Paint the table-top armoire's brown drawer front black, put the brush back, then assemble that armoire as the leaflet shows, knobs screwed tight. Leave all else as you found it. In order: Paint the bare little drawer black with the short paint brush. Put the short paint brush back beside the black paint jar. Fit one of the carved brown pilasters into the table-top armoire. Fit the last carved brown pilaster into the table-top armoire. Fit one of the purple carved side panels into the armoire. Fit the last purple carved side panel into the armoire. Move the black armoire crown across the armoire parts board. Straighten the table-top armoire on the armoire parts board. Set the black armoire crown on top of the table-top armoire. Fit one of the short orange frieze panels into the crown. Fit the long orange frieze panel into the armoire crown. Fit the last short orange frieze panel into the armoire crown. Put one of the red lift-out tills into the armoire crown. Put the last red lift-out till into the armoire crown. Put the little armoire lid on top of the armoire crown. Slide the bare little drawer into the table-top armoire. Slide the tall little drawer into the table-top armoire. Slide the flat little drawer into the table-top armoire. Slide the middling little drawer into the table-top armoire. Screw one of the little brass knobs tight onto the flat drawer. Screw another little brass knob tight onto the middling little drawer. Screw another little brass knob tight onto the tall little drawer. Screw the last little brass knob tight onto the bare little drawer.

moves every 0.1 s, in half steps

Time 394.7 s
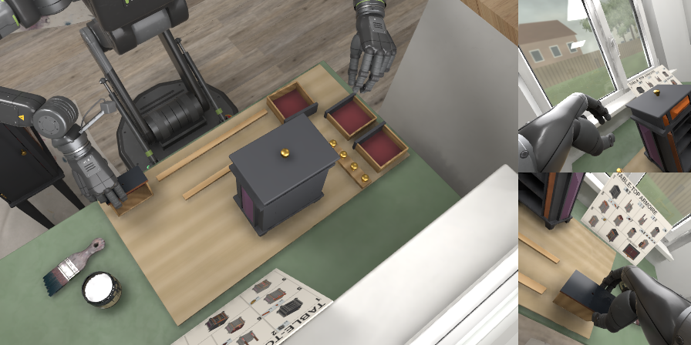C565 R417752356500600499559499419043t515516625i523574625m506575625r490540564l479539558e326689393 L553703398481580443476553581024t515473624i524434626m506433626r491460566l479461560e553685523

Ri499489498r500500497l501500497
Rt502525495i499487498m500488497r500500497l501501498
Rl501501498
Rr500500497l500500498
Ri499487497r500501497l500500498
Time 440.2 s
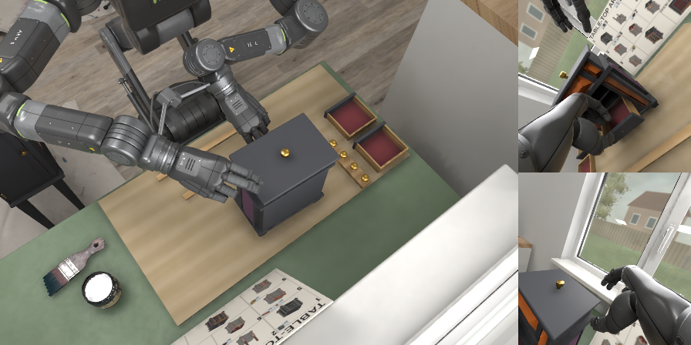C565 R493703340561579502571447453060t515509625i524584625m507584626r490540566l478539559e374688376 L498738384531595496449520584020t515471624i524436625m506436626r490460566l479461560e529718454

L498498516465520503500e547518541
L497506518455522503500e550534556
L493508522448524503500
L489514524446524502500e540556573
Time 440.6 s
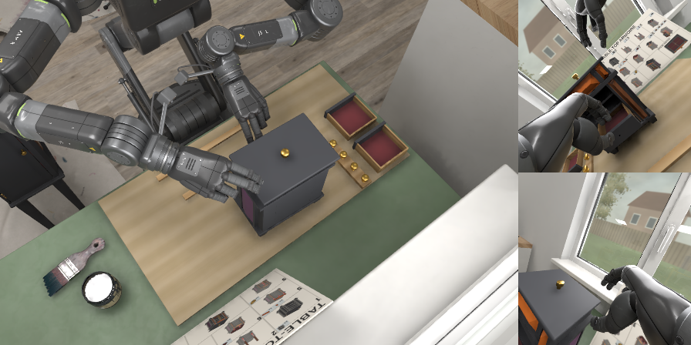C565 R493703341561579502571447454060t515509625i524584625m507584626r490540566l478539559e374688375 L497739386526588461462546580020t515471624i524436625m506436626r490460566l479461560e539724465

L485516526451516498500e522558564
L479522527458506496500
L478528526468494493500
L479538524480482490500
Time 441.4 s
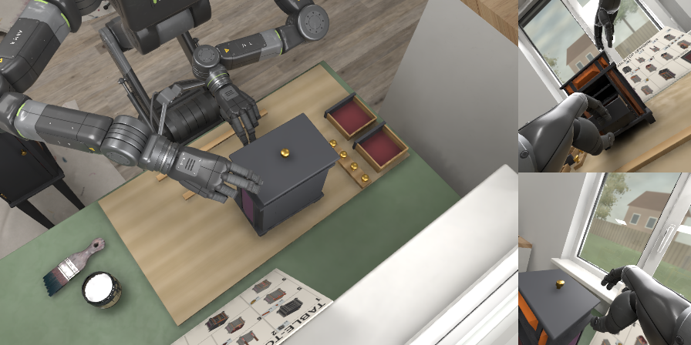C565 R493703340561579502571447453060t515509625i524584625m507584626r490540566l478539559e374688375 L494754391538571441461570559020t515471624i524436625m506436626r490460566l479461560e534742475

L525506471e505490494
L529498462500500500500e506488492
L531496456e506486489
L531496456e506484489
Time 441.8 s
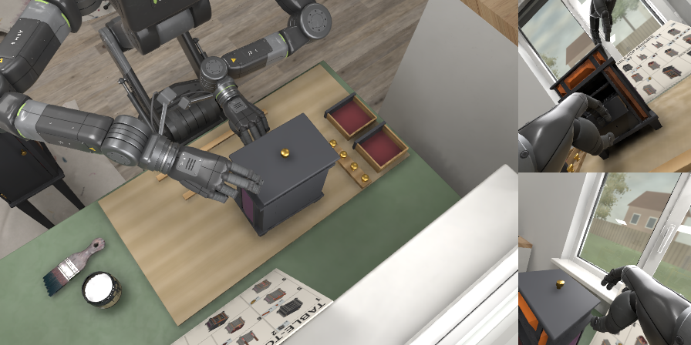C565 R493703340561579502571447454060t515509625i524584625m507584626r490540566l478539559e374688375 L500754382539571441461570559020t515471624i524436625m506436626r490460566l479461560e535739473

L528498463
L521498473
L512496487
L505496496
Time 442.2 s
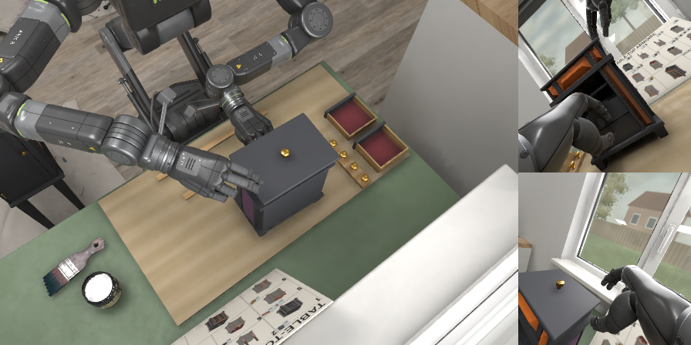C565 R493703341561579502571447454060t515509625i524584625m507584626r490540566l478539559e374688375 L503754377538571441461570559019t515471624i524436625m506439625r490460566l479461560e536738472

Lm501496501
hold
Lm501494501
L500498503t500502501i500498501m501491502
L489494517i500498500m500489502
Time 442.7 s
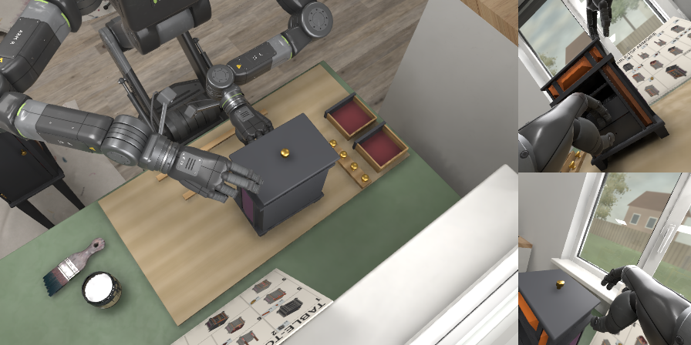C565 R493703340561579502571447454060t515509625i524584625m507584626r490540566l478539559e374688375 L503754377539571441461570559021t514472624i524435626m507438624r490460566l479461560e536738472

L482488534m500489502
L495488544505500504500m500495501e513500515
L519490545508500509500m500502500e531492526
L551494552515500519500m500504499e551486549
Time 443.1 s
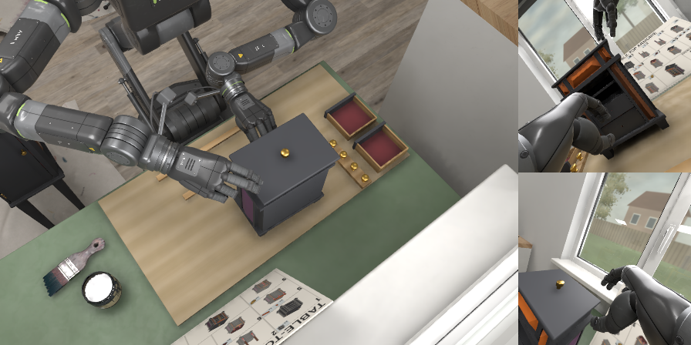C565 R493703340561579502571447454060t515509625i524584625m507584626r490540566l478539559e374688375 L504752385535575444458566562026t514473625i524434625m507430626r490460566l479461560e539738475

L576498563522500527500m500504499e567482571
L591500569529502535500e576472588
L594506571531502539500e573464598
L594508574530502540500e567456606
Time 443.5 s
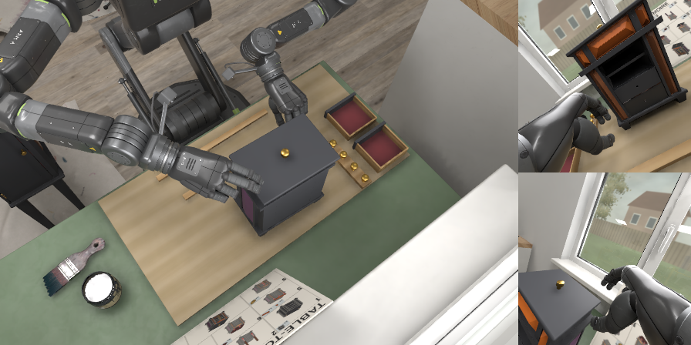C565 R493703340561579502571447454060t515509625i524584625m507584626r490540566l478539559e374688375 L522754400514591461445540574025t514473625i524434625m507433625r490460566l479461560e554732492

L594512574528502539500e558452609
L594514574525502537500e548450609
L595512577523502533500e538448609
L592510577518502529500e524448607
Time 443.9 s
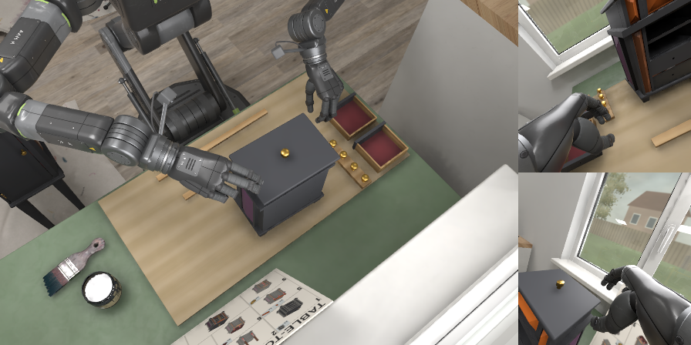C565 R493703340561579502571447454060t515509625i524584625m507584626r490540566l478539559e373688375 L541757416490597478440512579025t514473625i524434625m507433625r490460566l479461560e564722515

L589506575513502522500e515450599
L581506572509500514500
L568504562506500509500
L550506546504500505500
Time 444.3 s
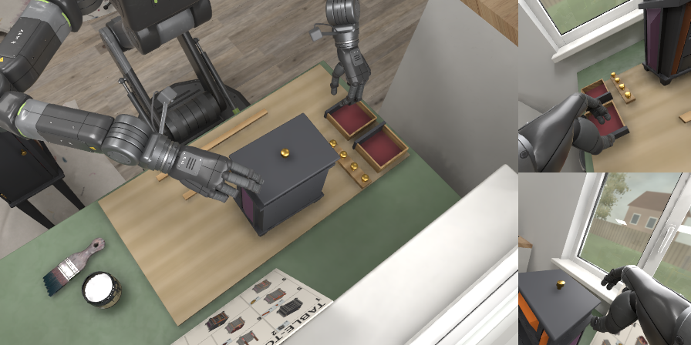C565 R493703341561579502571447454060t515509625i524584625m507584626r490540566l478539559e373688375 L557759430480597484440501580025t514473625i524434625m507433625r490460566l479461560e566713534

L533508530
L516506515502500501500
hold
hold
hold
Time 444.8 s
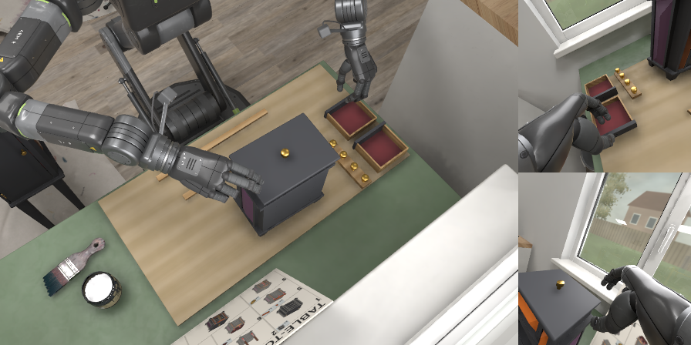C565 R493703341561579502571447454060t515509625i524584625m507584626r490540566l478539559e374688375 L560760432479596484440500580025t514473625i524434625m507433625r490460566l479461560e566711538

hold
hold
hold
L497498500
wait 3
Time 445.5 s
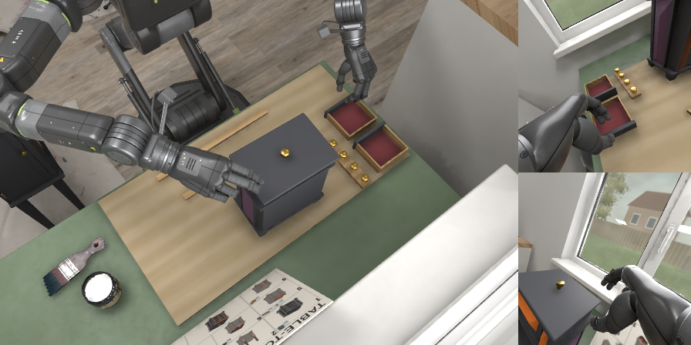C565 R493703341561579502571447454060t515509625i524584625m507584626r490540566l478539559e374688375 L560760432479597485440500580025t514473625i524434625m507433625r490460566l479461560e566711538

L496516499
L492536497
L491544498
L494536498
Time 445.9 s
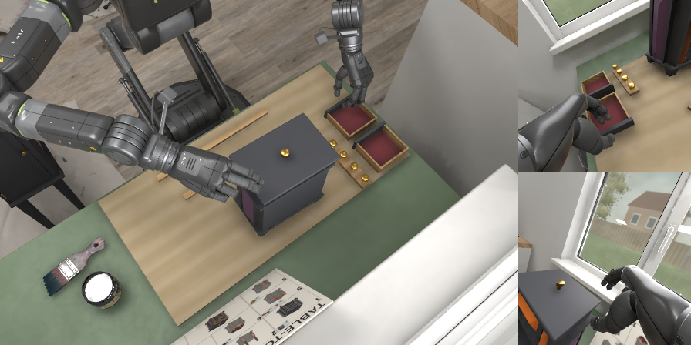C565 R493703341561580502571447454060t515509625i524584625m507584626r490540566l478539559e374688375 L559766431479596485440499580025t514473625i524434625m507433625r490460566l479461560e565714537

L496532499
L496524499
L497514500
hold
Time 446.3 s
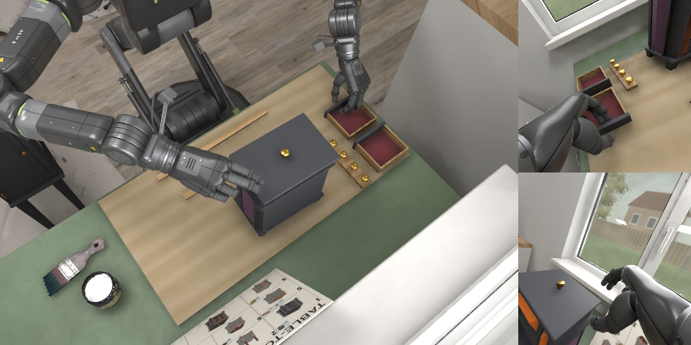C565 R493703341561580502571447454060t515509625i524584625m507584626r490540566l478539559e374688375 L558772431479596485440499580025t514473625i524434625m507433625r490460566l479461560e565716536

hold
L499498502
hold
Lt501494499i500504500m500505500
hold
Li500504500
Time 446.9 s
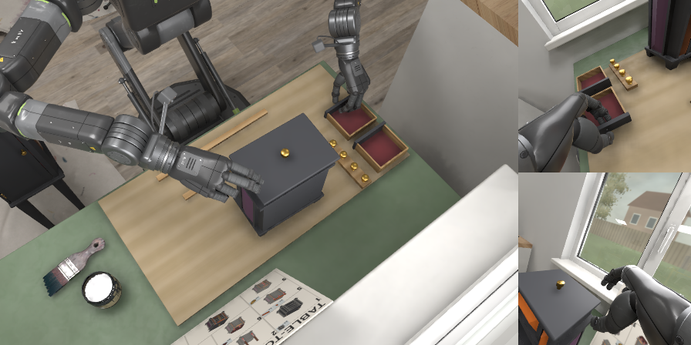C565 R493703341561579502571447454060t515509625i524584625m507584626r490540566l478539559e374688375 L558772431479596484440500580016t515468624i524437625m507437625r490460566l479461560e565716536

Lt500496500i500504500m500505500
Li500504500m500505500
Lt500497500i500504500m500505500
Lt500496500i500505500m500505500
